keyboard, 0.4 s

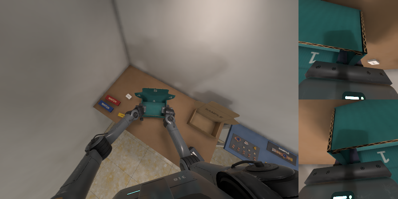R 158 945 279, 3 88 47, -100 0 7, 14. L -71 945 292, 4 89 46, -100 1 7, 14. Base. Camera 969, 0 93 36, 100 0 0

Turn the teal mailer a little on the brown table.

R> a9 w8 e7 x2 L> a6 w36 e7 x2
